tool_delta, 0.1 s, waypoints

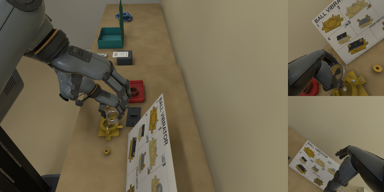R -105 304 335, 0 100 0, 100 0 4, 96, tips 17 -13 122, 29 106 123, 6 107 125, -18 107 121. L -148 665 592, 0 100 -1, -100 0 -3, 51, tips 17 -13 124, 27 -81 125, 6 -81 124, -14 -43 56. Base. Camera 778, 0 68 74, 100 1 0

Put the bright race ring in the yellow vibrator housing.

R497501501500500500500t500500500 L503499498500499500485t503466492i498518497m500518495r500501500 B477499548
